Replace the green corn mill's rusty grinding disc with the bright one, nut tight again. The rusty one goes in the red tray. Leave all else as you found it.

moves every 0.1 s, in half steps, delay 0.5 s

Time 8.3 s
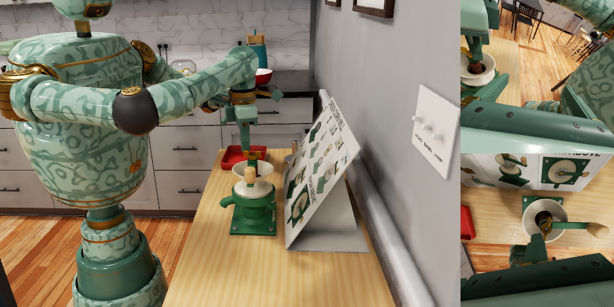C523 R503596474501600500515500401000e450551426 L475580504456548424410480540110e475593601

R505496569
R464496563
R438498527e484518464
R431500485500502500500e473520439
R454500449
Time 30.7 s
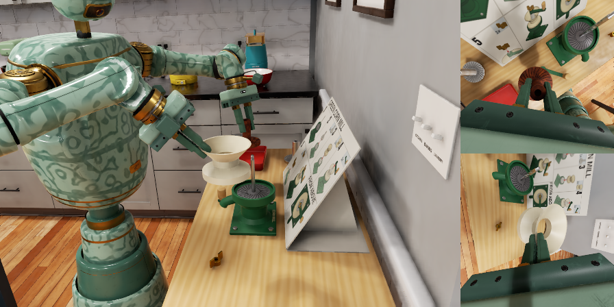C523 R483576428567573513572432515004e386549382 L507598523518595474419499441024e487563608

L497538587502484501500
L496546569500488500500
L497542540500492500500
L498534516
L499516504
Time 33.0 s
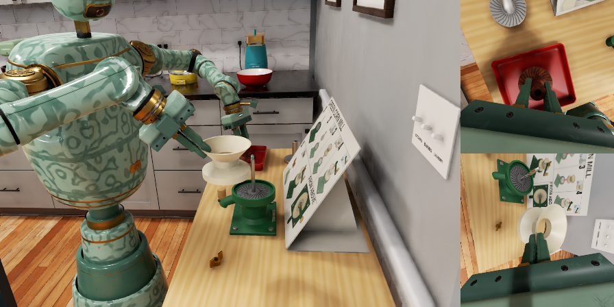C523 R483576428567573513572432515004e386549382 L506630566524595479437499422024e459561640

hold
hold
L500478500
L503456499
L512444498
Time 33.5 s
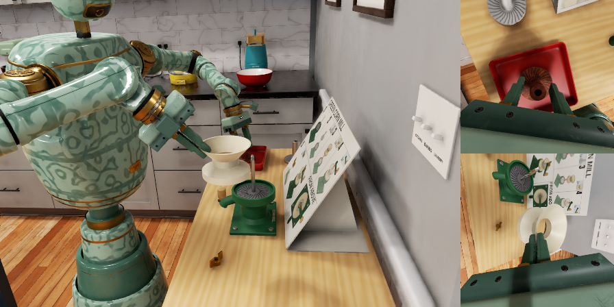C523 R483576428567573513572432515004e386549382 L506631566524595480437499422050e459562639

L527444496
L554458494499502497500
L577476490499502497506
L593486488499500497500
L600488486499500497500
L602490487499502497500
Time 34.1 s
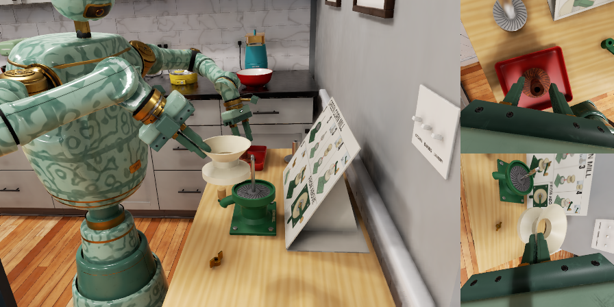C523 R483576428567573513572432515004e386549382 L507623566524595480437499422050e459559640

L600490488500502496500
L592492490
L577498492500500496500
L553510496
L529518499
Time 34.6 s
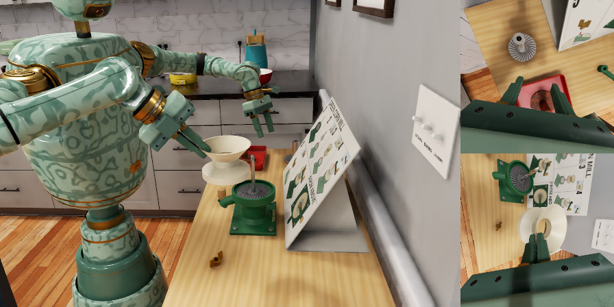C523 R483576428567573513572432515004e386549382 L528617564525594478437499423056e468564632

L511514500
hold
hold
hold
hold
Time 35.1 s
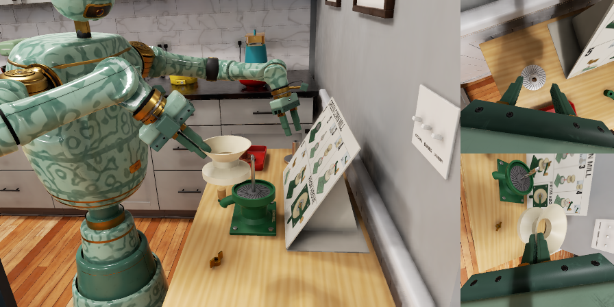C523 R483576428567573513572432515004e386549382 L551616561526594477435499424056e479567619

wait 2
L501520498
L501540496
L501550496
L501548498
L498540499
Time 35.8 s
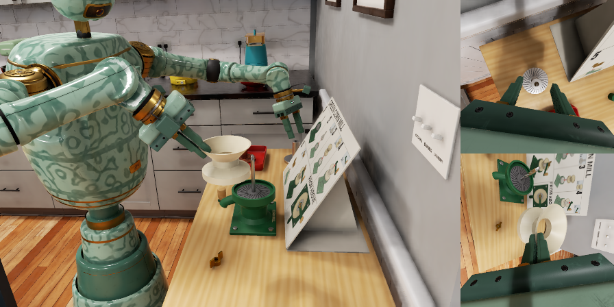C523 R483576428567573513572432515004e386549382 L552618561527594477436500423056e480568618

L498530499
L499518502
hold
hold
L498498499500500500460
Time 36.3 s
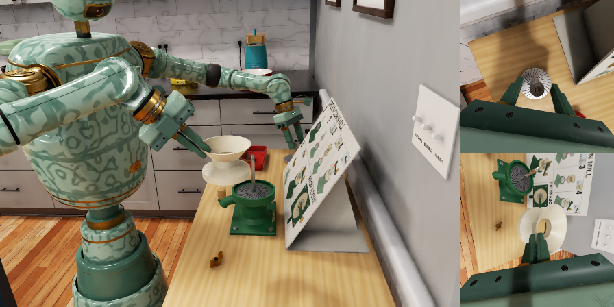C523 R483576428567573513572432515004e386549382 L553629560527594477436500423056e479572616

L498498499500500500460
L500498500500500500460
L499498502500500500475
hold
hold
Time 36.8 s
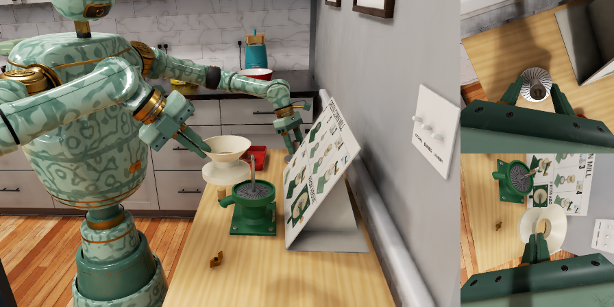C523 R483576428567573513572432515004e386549382 L553632560527594477436500423056e479574615

L498478499
L497456497
L493428491500502500500
L483412483498504499500
L471408469498510499500
L463412457500514500500
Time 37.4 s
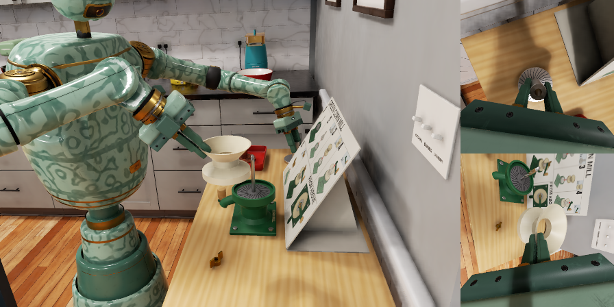C523 R483576428567573513572432515004e386549382 L552632560527594477436499423026e479574615

L457416451500516500500
L454418447498516499500
L453420446498516499500
L453418445498518499500
L455422441500518500500
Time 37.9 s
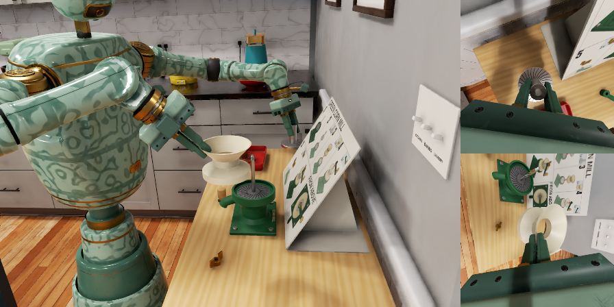C523 R483576428567573513572432515004e386549382 L548613555525594476432500427026e480567617

L455430435500518500500
L458438423498520499500
L463448416498522499500
L467464409500524500500
L473478405500524500500
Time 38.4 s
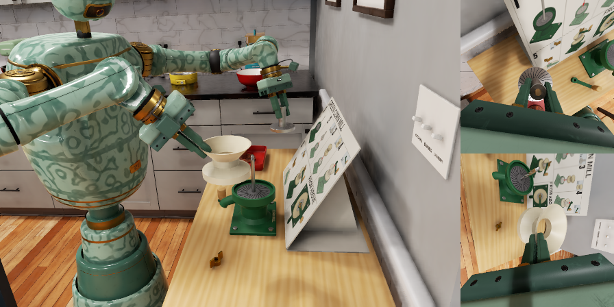C523 R483576428567573513572432515004e386549382 L536592541522594472422500438026e484559615

L477488402498524499500
L479492401498524499500
L478492409498520499500
L477490422498514499500
L478490442501508498500
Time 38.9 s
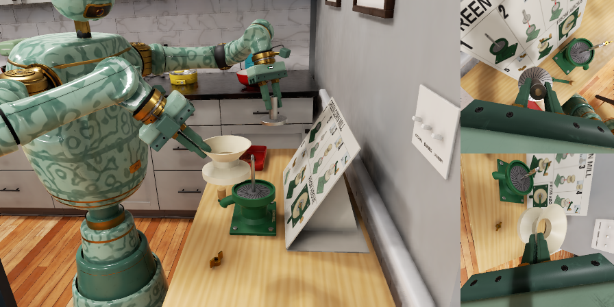C523 R483576428567573512572432515004e386549382 L527580519515594469411500455026e491552601

L483490463
L491492486498500499500
L496494499
hold
hold
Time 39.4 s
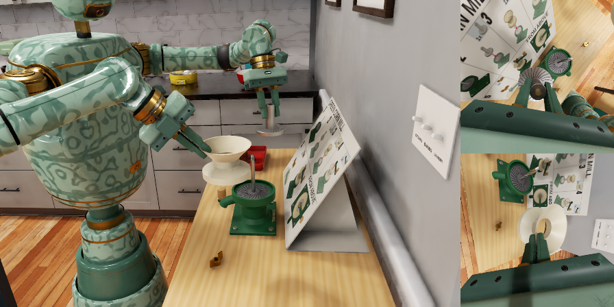C523 R483576428567573513572432515004e386549382 L521579495509594466404499472026e496550581

hold
hold
hold
L487496484
L474498462
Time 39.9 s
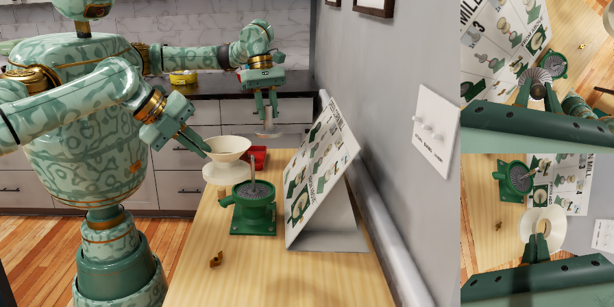C523 R483576428567573513572432515004e386549382 L520579491509594466404500472026e496550576

L464498440503500499500
L456498428e494500429
L455498430501500496500
L460500439
L470506456
L483510474500500500500
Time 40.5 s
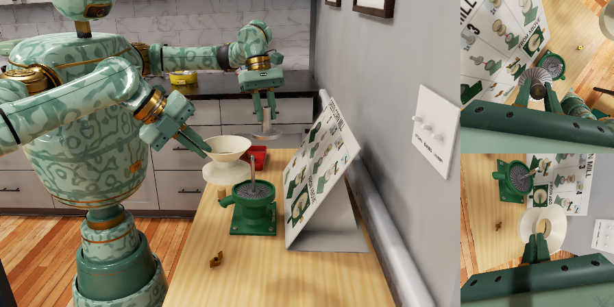C523 R483576428567573513572432515004e386549382 L518579487510594466404500472026e496549573

L493514491
L496516500
L497516503
L499512504
L499506502
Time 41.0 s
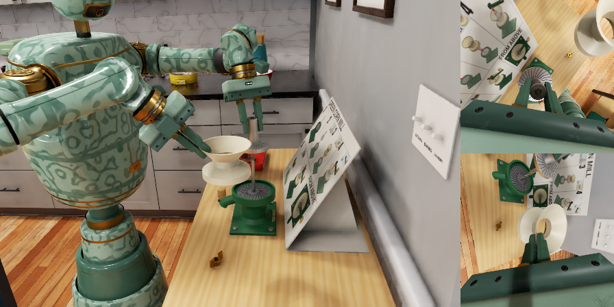C523 R483576428567573513572432515004e386549382 L508581470511594468404502472026e494549557

hold
hold
hold
hold
L497512501
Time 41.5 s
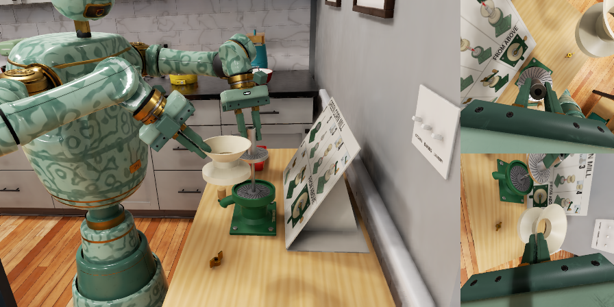C523 R483576428567573513572432515004e386549382 L507586468511594468404502472025e494553556

L497534501
L499550504
L497558503
L497560503
L495558502
L496548500
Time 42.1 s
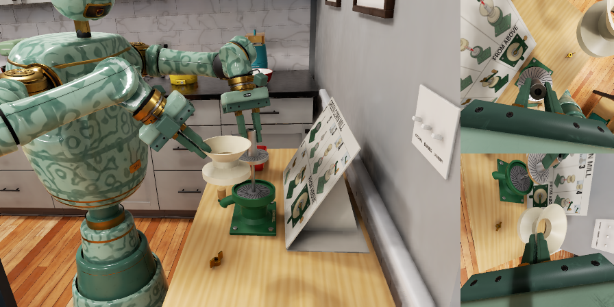C523 R483576428567573513572432515004e386549382 L507588468511594468404502472025e494554556

L496536500
L496526500
L496518500e494520498
L496508500e495514496
Le499504497
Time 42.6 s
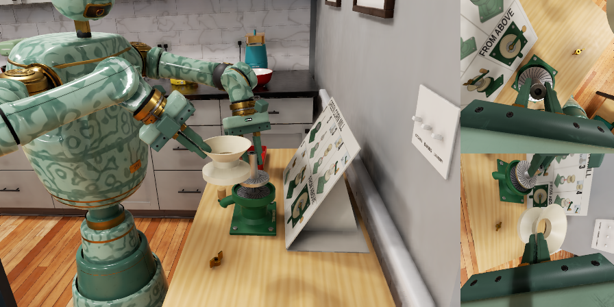C523 R483576428567573513572432515004e386549382 L507604469511594468404502472025e493563557

hold
hold
L496502500501500498527
L497500501500500500500
L500498500
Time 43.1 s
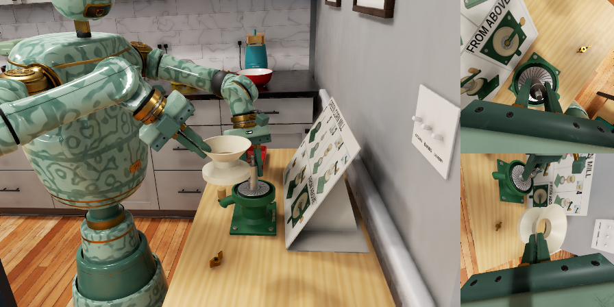C523 R483576428567573513572432515004e386549382 L507611469510594468404501472025e491568557

L501494503
L498478506
L496458509
L497438512
L496432516
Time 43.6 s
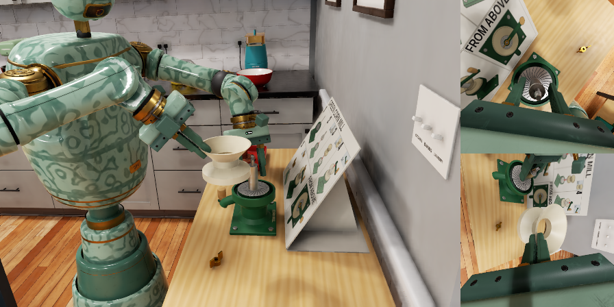C523 R483576428567573513572432515004e386549382 L507611468510594468404501472052e492569558

L495442517500502500500
L495462517500504500500
L500484517500508500500
L500500517500514500496
L498516525502520501500
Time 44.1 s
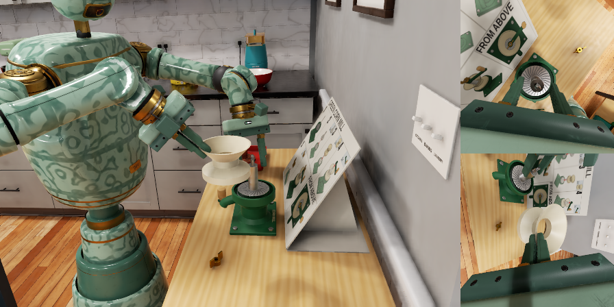C523 R483576428567573513572432515004e386549382 L507602470511594468404501472052e493564559

L499528534502526501500
L498536542500532500500
L498538547500534500500
L498540547502536501500
L498540547502536501500
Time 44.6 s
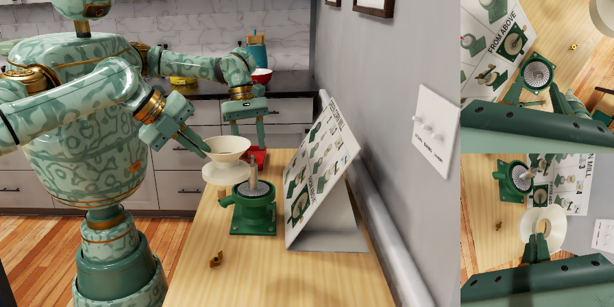C523 R483576428567573513572432515004e386549382 L506594475509594467403501478052e495559563

L498540547502536501500
R500498504 L500540549500536500500
R508498518501496498500 L500540549499536502500
R516498536501488498500 L500540549501536503500
R526500558498482499500 L500540548502534501500
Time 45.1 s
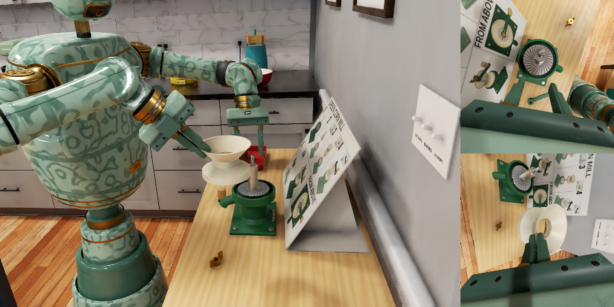C523 R483576428567573513572432515004e386549382 L506604486499594467400501507048e495563575

R535500574498476499500 L499540545502534501500
R541500585501472498500e576500520 L500540539500530500500
R541500590501472498500 L500538532500526500500e492516514
R539502587501472498500 L498536521
R536508581501472498500 L499532513503504499500
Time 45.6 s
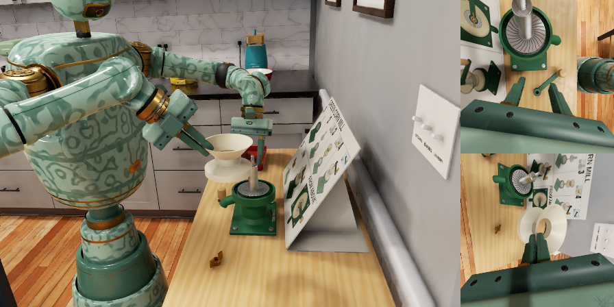C523 R485576432567573516571432518004e390549382 L506615499487594469409501540048e493567585

R529522563501478498500 L500518504
R519540544501486498500 L500506500500500500500
R511562522 L498500499
R503582508
R500584500
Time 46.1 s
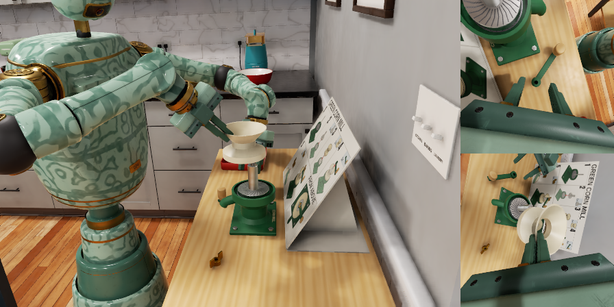C523 R495577454561573531564432535004e410550388 L506626508480594474421500562048e491570590

R498574499
R498554499
R498536499
R498518499
hold
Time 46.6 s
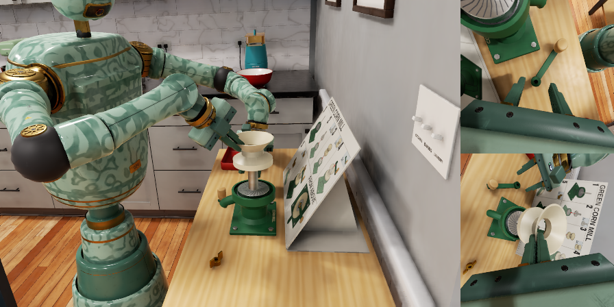C523 R500591465557573538559431542004e418558393 L506629508480594474421500562048e491571590

hold
hold
hold
hold
R497504501502500501500 L497518501
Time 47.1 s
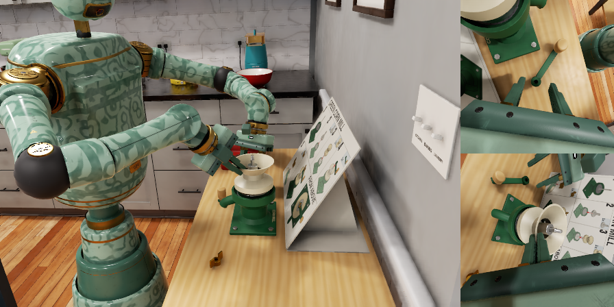C523 R500605465557573538559431542004e417565393 L506629508480595474421500562048e491571590

R497512501504500501500 L497538501500498500500
R497516501 L497546501
R497514501 L498544499500498500500
R497512501500500500500 L497538501
R500510500 L499530502
L499516502
hold
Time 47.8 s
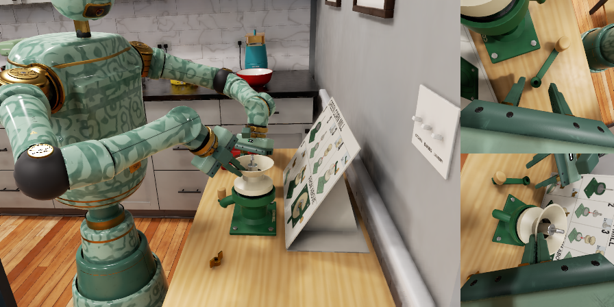C523 R500607465556573539560432541004e416566394 L506633508480594474421500561048e490573590

R497498501
L500500500501500498460
L500500500501500498460
L500500500500500500460
L498500499498500499490
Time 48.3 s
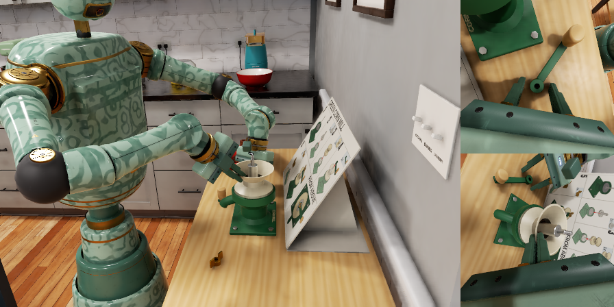C523 R500610465556573539560432541004e416567394 L506642508480594474421500561048e489577588

L498500499498500499490
L498500499500500500490
hold
hold
hold
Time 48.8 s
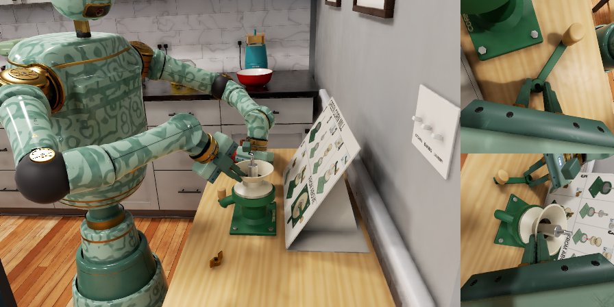C523 R500610465556573539560432541004e416567394 L506642508480595474421500561024e489577588

hold
R498498499500500500522
L500496500
L500478500
R498496499 L498454499
R486482492 L499428497
R474470483 L500410496500498500500
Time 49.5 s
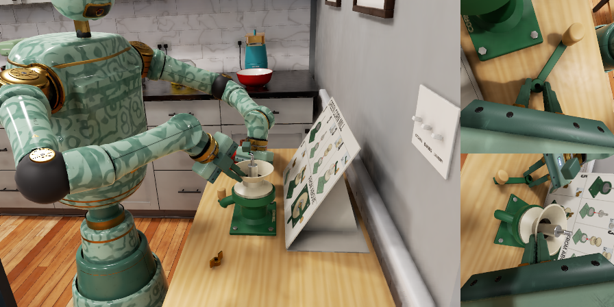C523 R500610465556573539560432541004e416567394 L506642508480595474421500561024e489577588

R470472477501502503500 L499400493499494502500
R474484474500506506500 L499398487499492502500
R483498474497512512500 L500402474499492502500
R489508474498516516514 L499410461500492500500
R489518468496520520500 L499432459500482500500
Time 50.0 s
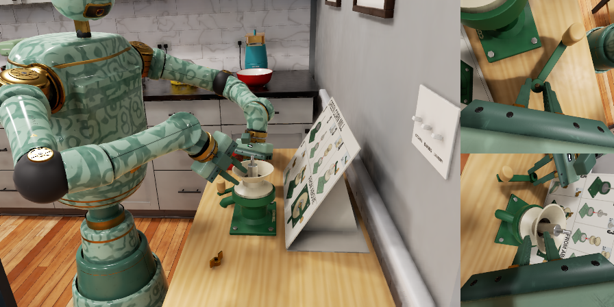C523 R499608464556573539560432541026e415567393 L506633508481595474421501561024e490573590

R485526462495524524500 L499454461499470502500e505492472
R486530460496526526500 L500466461499466502500e502502473
R487530458496526526500 L501470460498464499500
R485530457494526526500 L501470455498464499500
R485528457494526526500 L498470452500466500500
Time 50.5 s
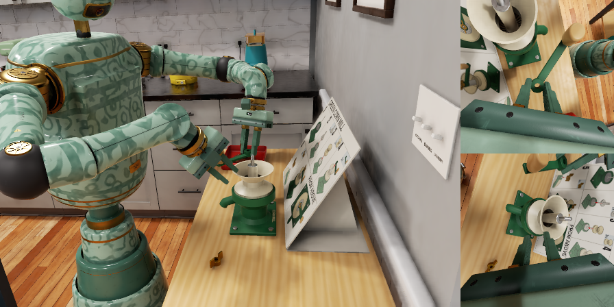C523 R493605457553578534569437537037e411563390 L506607503483595473417501555024e494560587

R485528457496528526500 L499472450500466500500
R484528459496528526500 L499472448498466499500
R484528459493526527500 L500472446498464499500
R482528458493526527500 L499474448498466499500
R483526461496526526500 L500478457498470499500
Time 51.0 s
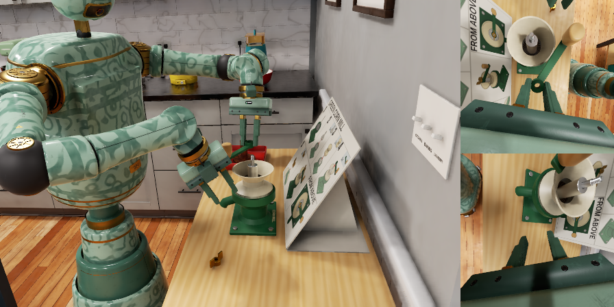C523 R490613446539590519588457520040e412561390 L506597491492595469404500526024e495558578

R484526464496526526500 L501484466498474499500
R485526468495524524500 L500494474498480499500
R486528475494520519500 L499502482500486500500
R492532482497512512500 L498514488
R496534490 L499524493498498499500
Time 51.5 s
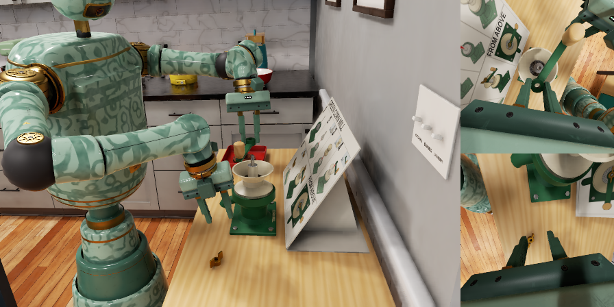C523 R486621434518598506598482498040e415559391 L507590477503595468400500493024e495554564

R498520495 L499518497
R500504500498500499500
R499498502
hold
R498500499
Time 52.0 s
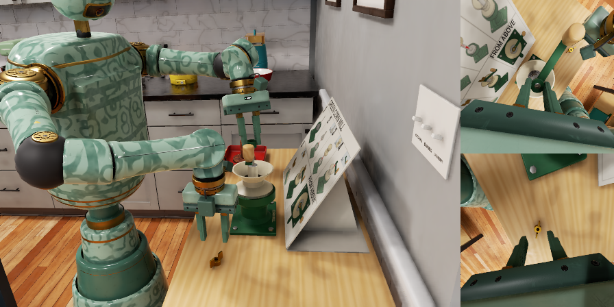C523 R483630426500600501598500479040e419560394 L507590470508595469403501477024e494554557

hold
hold
hold
L500504500499500502500
L501510498
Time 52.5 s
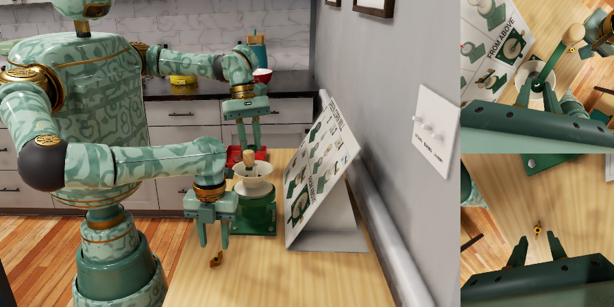C523 R482632425500600500598501478040e419562394 L507592470508595469403501476024e494555558

L501512498
L500510500
L497506501
hold
hold
hold
